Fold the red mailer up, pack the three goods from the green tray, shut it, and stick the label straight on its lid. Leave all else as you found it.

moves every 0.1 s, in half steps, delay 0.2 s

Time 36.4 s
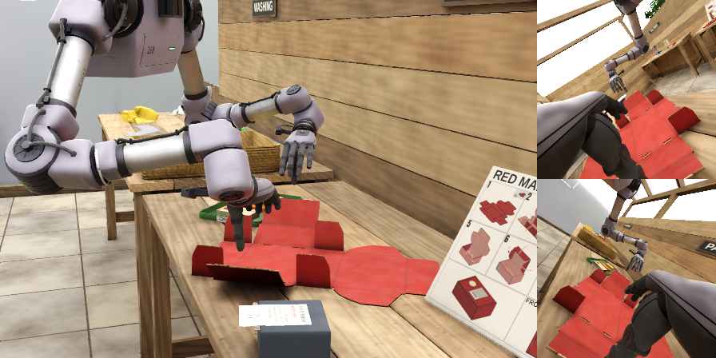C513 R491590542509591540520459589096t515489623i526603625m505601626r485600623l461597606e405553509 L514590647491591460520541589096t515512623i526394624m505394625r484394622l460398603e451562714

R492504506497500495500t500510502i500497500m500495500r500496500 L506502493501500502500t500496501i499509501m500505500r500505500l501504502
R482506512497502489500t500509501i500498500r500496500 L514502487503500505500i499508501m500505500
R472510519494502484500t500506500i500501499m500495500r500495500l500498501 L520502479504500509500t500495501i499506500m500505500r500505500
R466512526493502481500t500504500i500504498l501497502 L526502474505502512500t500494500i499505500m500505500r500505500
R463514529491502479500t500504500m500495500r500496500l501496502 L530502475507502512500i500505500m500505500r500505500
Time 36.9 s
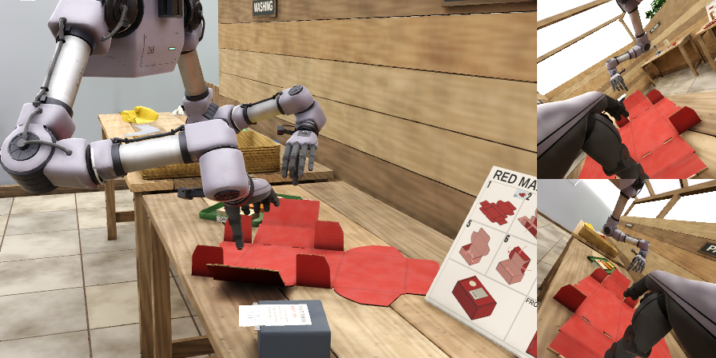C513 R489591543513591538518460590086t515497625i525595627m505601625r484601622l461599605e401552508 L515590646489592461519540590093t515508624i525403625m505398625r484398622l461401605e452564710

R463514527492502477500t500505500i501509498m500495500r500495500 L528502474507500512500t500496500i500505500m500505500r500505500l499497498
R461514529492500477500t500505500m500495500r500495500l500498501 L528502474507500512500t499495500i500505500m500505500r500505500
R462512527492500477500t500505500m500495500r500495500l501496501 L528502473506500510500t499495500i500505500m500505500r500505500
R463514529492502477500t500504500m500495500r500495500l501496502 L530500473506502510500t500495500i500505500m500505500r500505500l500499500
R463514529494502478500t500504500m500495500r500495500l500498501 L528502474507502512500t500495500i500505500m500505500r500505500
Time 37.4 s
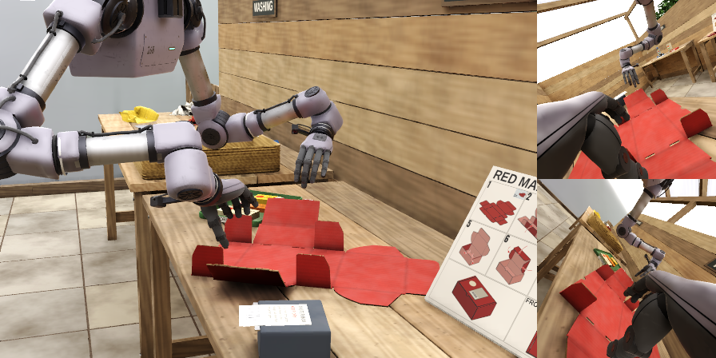C513 R480595550531590531512464592077t515504624i525600626m505594625r485593622l462594607e386545508 L522591639478592466515537592078t515501624i524411625m505406625r485406622l461399603e462568695

R463514527493502479500t500504500m500495500r500495500l501497501 L527502476507500512500t500495500i500505500m500505500r500505500
R463516527491502479500t500504500m500495500r500495500l501494501 L528504474505500512500t500496500i500505500m500505500r500505500
R463518529492502477500t500504500m500495500r500495500l502493501 L528506474506502510500t500496500i500505500m500505500r500505500
R463520529492500477500t500503500m500495500r500495500l501495500 L528510474508500510500t500496500i500505500m500505500r500505500
R462526527491500479500t500503500m500495500r500495500l501496500 L528516474508500510500t500496500i500505500m500505500r500505500
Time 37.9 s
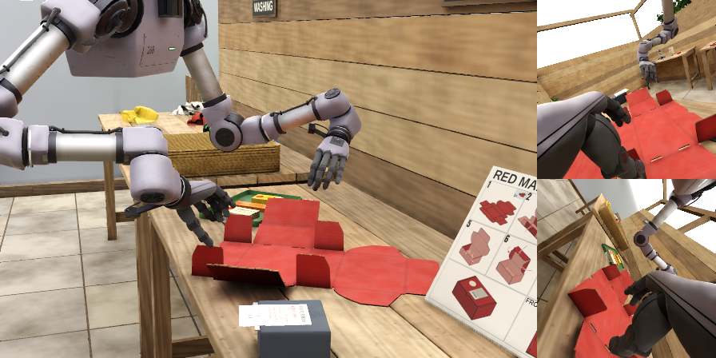C513 R470598558550583523507469595068t515510624i526602626m505586625r486586622l463587609e371540513 L530592632468590471512534593062t515493624i524419625m505414625r486414622l460398603e473567681

R463532527493502479500t500503500m500495500r500495500l501496500 L527522476506500510500t500496500i500505500m500505500r500505500
R463538529493502479500t500503500m500495500r500495500l501495500 L527524476506500510500t500496500i500505500m500505500r500505500
R463538529491502479500t500503500m500495500r500495500l501496500 L527524476506500510500t500496500i500505500m500505500r500505500
R465536528491502479500t500503500m500495500r500495500l501496500 L525522476506502510500t500496500i500505500m500505500r500505500
R465538528491502479500t500503500m500495500r500495500l501496500 L525524476506502510500t500496500i500505500m500505500r500505500
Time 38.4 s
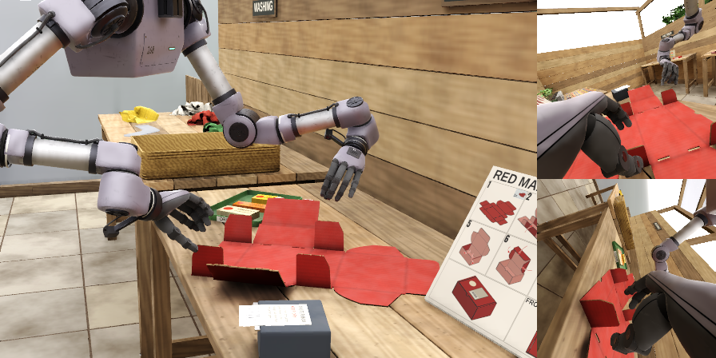C513 R461606565567573517503476597060t515515624i526602626m505578625r486578622l465579609e357540529 L537597626458588476509530595049t515488624i523427625m505421625r486422622l460398603e483562670

R468536525493500479500t500503500m500495500r500495500l501496500 L525524478506500510500t500496500i500505500m500505500r500505500
R475536522495500482500t500503500m500495500r500495500l501496500 L518524480506500510500t500496500i500505500m500505500r500505500
R491532516495500486500t500503500m500495500r500495500l501495500 L507526481504500509500t500496500i500505500m500505500r500505500
R507526512496500493500t500503500m500495500r500495500l501495500 L497528487504500507500t500496500i500505500m500505500r500505500
R521522506t500503500m500495500r500495500l501495500 L489530493502500507500t500496500i500505500m500505500r500505500
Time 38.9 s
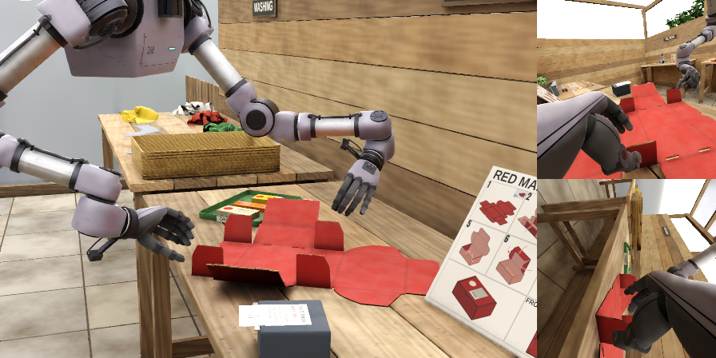C513 R453615572580559510500482598052t515519624i526602626m505570625r487570622l467573609e351540544 L543603620449584481507526596035t515482624i522434625m505429625r487429622l460398603e495553662

R528520504t500504500m500495500r500495500l501495500 L486530492502500509500t500496500i500505500m500505500r500505500
R528520504m500494500r500495500l501495500 L485528494502500509500t500496500i499505500m500505500r500505500
R528518504t499504500m500494500r500495500l501495500 L485528494502500507500t500496500i499505500m500505500r500505500
R524516502t499504500m500494500r500495500l501495500 L487526494503500505500t500496500i499506500m500505500r500505500
R518512501t500504500m500494500r500495500l501494500 L489518495501500504500t500496500i499506500m500505500r500505500
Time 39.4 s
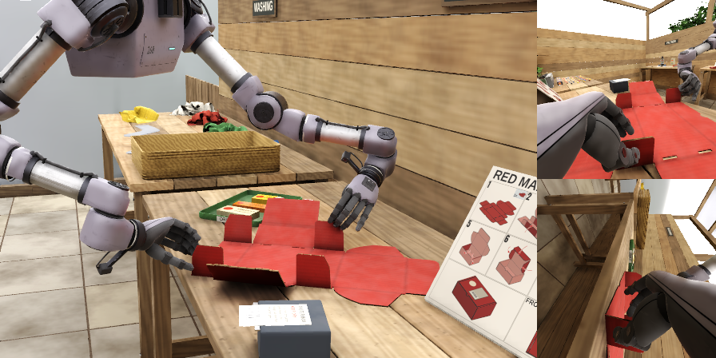C513 R458621574582556509500484599043t516524625i526602626m505562626r488563622l468565609e356548553 L540611617442579483505525597022t515476625i521442626m505437625r488437622l460398603e499549658

R508508500t500504500m500494500r500495500l501494500 L495510496t500495500m500505500r500505500
R504502501t500504500m500494500r500495500l501494500 Lt500495500m500505500r500505500
Rt500504500r500495500l501494500 Lt500496500m500505500r500505500
Rt500504500r500496500 Lt500495500m500505500r500504500
Rt500505500 Lt500495500
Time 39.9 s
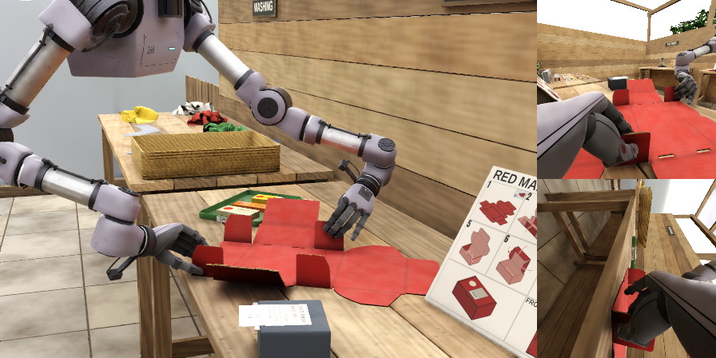C513 R462624575582557509500484599034t515529625i526602626m505554626r488556622l470557610e359552555 L537615616439578484504524597009t515470625i521449626m505444625r488444622l460398603e502546657

Rt500505500 Lt500495500
Rt500501500m500499500r500502500l500502500 Lt501487496i499509497m500503498r500504500
Rt501510496i500496501m500496498r498520500l496520500 Lt503472487i499518492m500508495r500505499l500501501
Rt503525489i499487503m500492496 Lt506460477i498525487m500512493r501507496l500502501
Rt505537479i499479503m500488493 Li498522488m500510494r501509496
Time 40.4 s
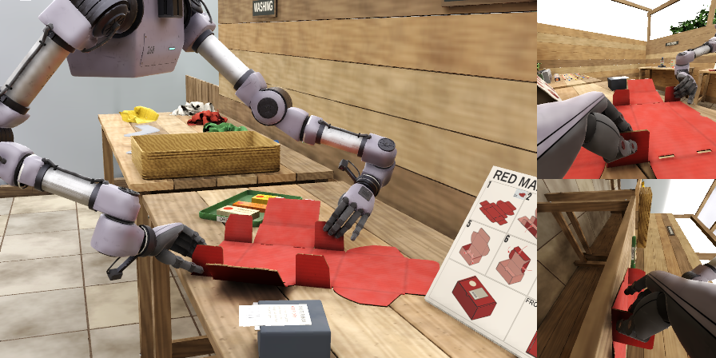C513 R462624575582557509500484599027t515535625i526602626m505551626r489551622l471552610e359551555 L537615616439578484504524597002t515465625i521449626m505449626r489448622l460398603e502546657

Ri499482502m500486492 Li498522488m500511494r501508496
Rt503528484m500482490
Rt502523487i500495500m500479488
Rt502522488
R502498501501500502500t503529487i500492497m500476487r500498500l500498500 L498500499499498502500
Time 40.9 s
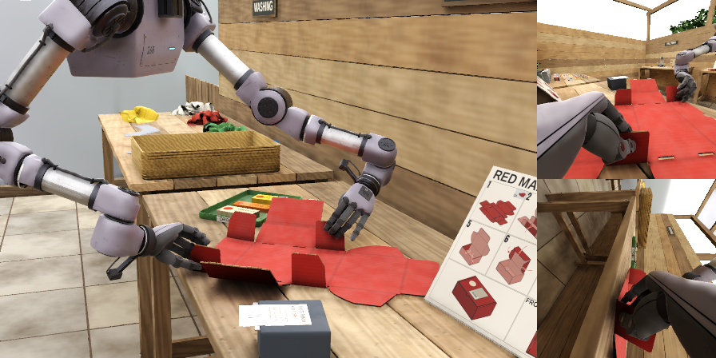C513 R462624574582557509499484599005t517546620i523578629m505554627r487571622l467572610e359551555 L537615616439578484505524597000t514464624i520452625m505451625r489449622l461400604e502546657

R504496499504500507500t503535485i499488494r500495500l501495500
R508490500504500516500m500475487r501492500l502492500
R513484499506500524500t503535483i500497498m500473485r501490500l502490500
R516480500508502531500t504535480i500501500m500470482r501491500l502491500
R519480497509502536500
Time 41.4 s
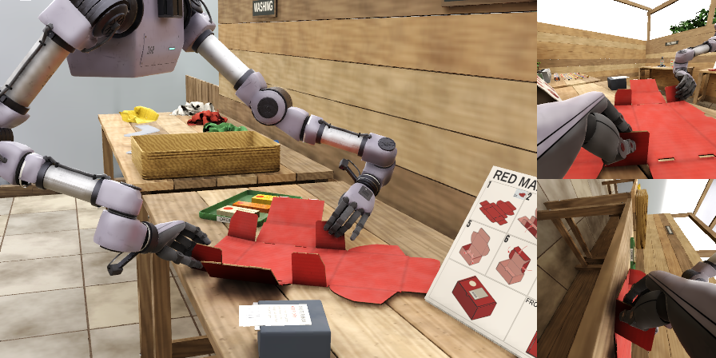C513 R462623574577563512500482598000t516550623i522566624m505557629r488565622l468566610e359552555 L538615617439578484505523597000t514464624i520452625m505451624r489450622l461400604e502546657

R521480498507502535500t504533480m500470482 L497502497498500499500
R521482498507502535500 L494502498499500498500
R523482498509504536500 L488498499496498491500t508461478m500509495
R524484496509504536500t504535480m500468480 L482496499494498484500
R524486496509504536500r500498499 L475494501492498477500
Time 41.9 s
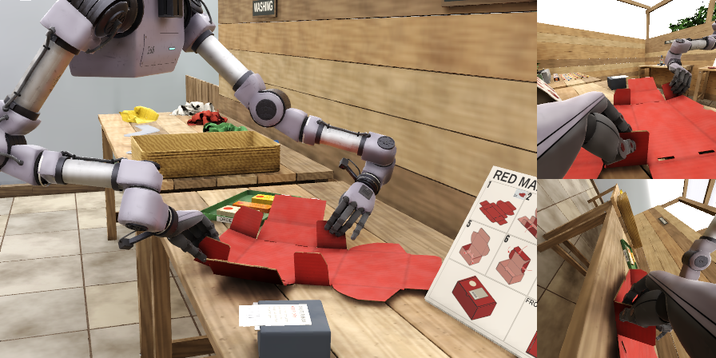C513 R465618574553583517506477597000t516549624i522566624m505558629r488558622l470559610e365556557 L538615617441580485506523597000t514464624i520452625m505451624r489450622l461400604e501547657

R526486497507502535500 L472492503491500473500
R526486497509502536500 L468492502491500473500
R528488497509502536500 L468492502489500472500
R528490495509502536500 L469494500489500472500
R530492498509504536500 L470496502489500472500
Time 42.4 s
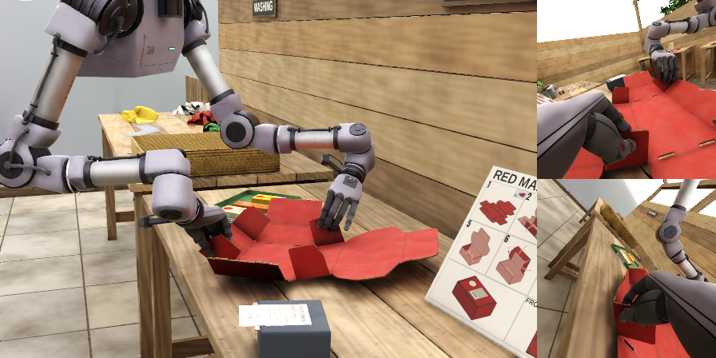C513 R469615573524594523515473595000t516549624i522566624m505557629r488558622l470558610e378564556 L533613618462591480512526596000t515464624i521451625m505452624r489451621l461400604e481562661

R530494498508504538500t503535480m500467479r500497499 L468498502489500472500
R528496497507502535500 L468500502489500472500
R530496496507502535500 L468500502489500472500
R530498496507502535500 L469500500490500470500
R530500498507502535500t503534480m500467478r500499499 L469504500490500470500t509460478i498523488m500508496
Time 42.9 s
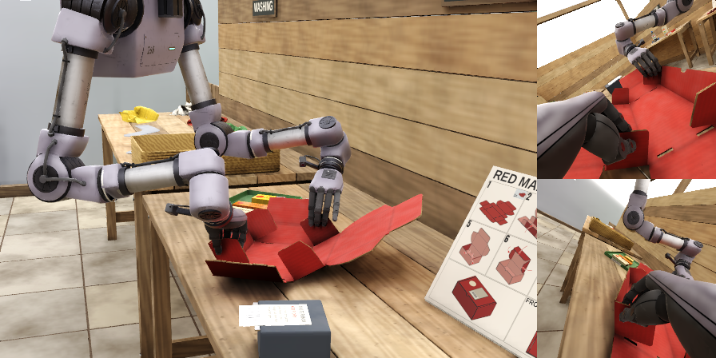C513 R474613571493595530524473593000t516549624i522566624m505557630r488558622l470558610e396570553 L527612619489596474520528594000t515464624i521451625m505452624r489451621l461400604e464570664

R528502497507502535500 L468508502490500470500
R530504498507502535500 L470508502490500470500
R528506497507502533500t503534481m500466477r500496499 L470508502490502468500
R525506499506504531500 L470510502488502468500
R521506500504502524500 L468512502489502466500
